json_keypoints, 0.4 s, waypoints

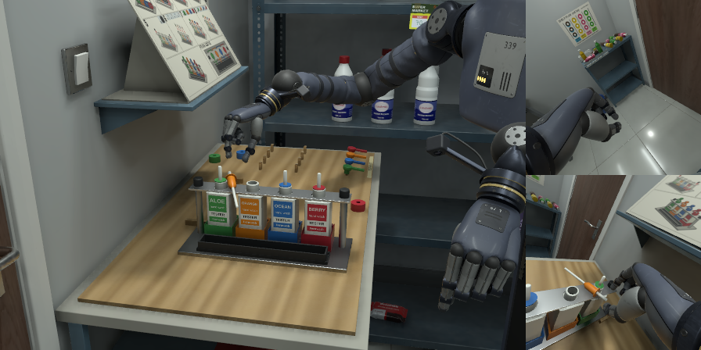R 593 -263 196, 32 28 -91, 91 19 38, 17, tips 15 25 124, 15 69 126, 6 43 74, -10 40 66, -22 39 60. L 499 410 202, 24 -5 -97, -69 -71 -14, 0, tips 15 -37 124, 17 -57 126, 6 -44 74, -10 -40 66, -21 -39 60. Base. Camera 915 931 610, -29 -89 -35, -95 31 -1
{"right": {"points": [554.7, -296.4, 304.7, 576.6, -266.4, 189.1, 609.7, -259.4, 203.0], "thumb": [14.8, 24.7, 124.3], "index": [15.3, 69.3, 125.6], "middle": [6.4, 43.2, 74.5], "ring": [-10.1, 39.9, 65.9], "little": [-21.6, 38.8, 59.7]}, "left": {"points": [469.9, 415.3, 318.7, 492.4, 402.4, 201.1, 506.1, 416.7, 203.8], "thumb": [14.8, -37.0, 124.0], "index": [16.5, -56.9, 125.7], "middle": [6.4, -43.5, 74.2], "ring": [-9.9, -39.9, 65.8], "little": [-21.4, -38.9, 59.6]}, "base": [0.0, 0.0, 0.000]}

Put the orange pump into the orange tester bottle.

{"right": {"points": [549.5, -312.0, 282.7, 581.6, -262.2, 176.8, 614.8, -264.9, 191.9], "index": [14.8, 69.3, 125.6], "middle": [6.3, 43.1, 74.5], "ring": [-10.1, 39.9, 66.0], "little": [-21.4, 38.8, 59.7]}, "left": {"points": [470.1, 415.3, 318.6, 492.5, 402.4, 201.0, 506.3, 416.7, 203.8], "thumb": [14.8, -36.9, 124.0], "index": [16.5, -56.8, 125.7], "middle": [6.4, -43.5, 74.3], "little": [-20.5, -39.3, 59.4]}}
